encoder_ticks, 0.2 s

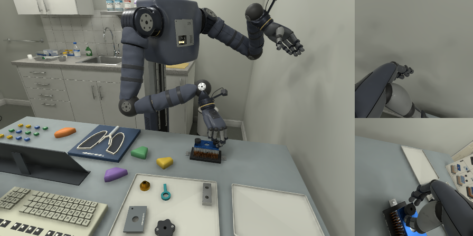R joints 3 20 -36 119 -14 -90 58, 429 -153 86, 0 -1 -100, 94 -35 0, 29, tips 15 25 124, 24 69 126, 6 69 125, -10 40 63, -21 39 58. L joints 51 38 -36 134 24 -113 125, 530 182 420, 60 -45 -66, -50 -86 13, 96, tips 15 12 123, 21 -106 124, 4 -106 125, -13 -107 122, -28 -104 102. Torso joints 855. Base. Camera 758 -741 535, -60 65 -46, 73 68 0
2081,2278,1639,3399,1887,1025,2711,29,15,25,124,24,69,126,6,69,125,-10,40,63,-21,39,58,2626,2479,1637,3571,2325,764,3476,96,15,12,123,21,-106,124,4,-106,125,-13,-107,122,-28,-104,102,855,0,0,2048

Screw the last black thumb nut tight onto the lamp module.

2102,2427,1627,3425,2118,1217,2517,29,16,25,124,24,69,125,6,69,125,-10,40,65,-21,39,60,2627,2478,1635,3570,2324,763,3476,96,15,12,123,21,-106,124,4,-106,125,-13,-107,122,-28,-104,102,855,0,0,2048
